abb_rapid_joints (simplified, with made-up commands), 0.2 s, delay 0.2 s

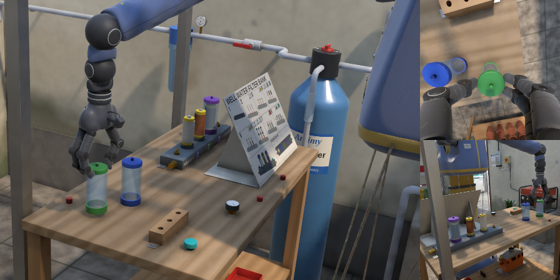R joints 89 0 -113 71 -67 5 89, 819 158 143, 1 0 -100, 29 96 0, 49, tips 0 -35 176, 15 36 178, -15 36 177. Torso joints 882. Base. Camera -21 1427 798, 36 -87 -35, -91 -41 8
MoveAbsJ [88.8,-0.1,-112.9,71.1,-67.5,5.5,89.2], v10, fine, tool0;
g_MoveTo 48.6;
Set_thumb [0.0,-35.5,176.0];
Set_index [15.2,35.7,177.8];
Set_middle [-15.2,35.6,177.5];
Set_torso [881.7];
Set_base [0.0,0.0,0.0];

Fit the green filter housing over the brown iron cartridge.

MoveAbsJ [91.5,5.6,-114.2,72.7,-66.8,7.8,76.2], v300, fine, tool0;
g_MoveTo 33.7;
Set_thumb [0.0,-17.8,171.1];
Set_index [15.2,21.9,174.8];
Set_middle [-15.2,21.8,174.5];
